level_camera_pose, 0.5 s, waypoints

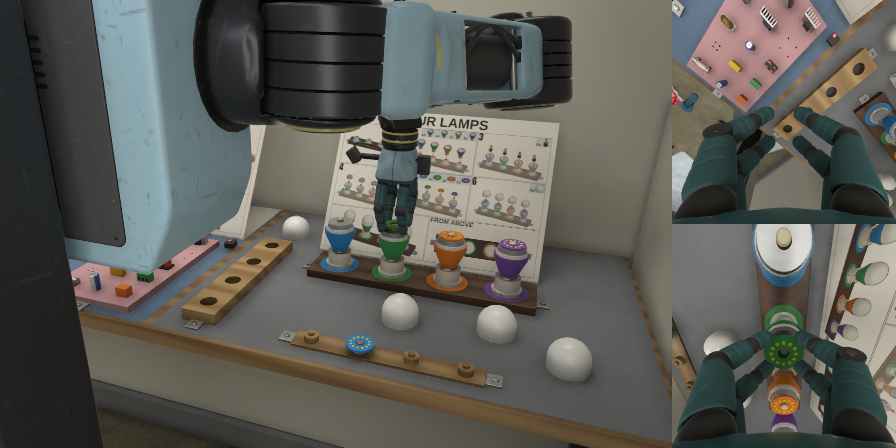R 107 354 887, 0 100 0, 33 0 94, 22, tips 19 -19 130, 19 19 131, -19 18 131, -19 -19 130. L -260 267 869, 0 100 1, 91 0 42, 19, tips 19 18 131, 19 -18 131, -19 -18 131, -19 18 131. Base. Camera 469, 0 38 93, 100 -1 0
R527589472500600500533500594022t500500500i500500500m500500500r500500500 L435567467500600501591500542019t500500500i500500500m500500500r500500500 B500500500

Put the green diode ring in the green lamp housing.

R527590472500600499533500594020 L435567467499600502591500542020m500500499 B499500500
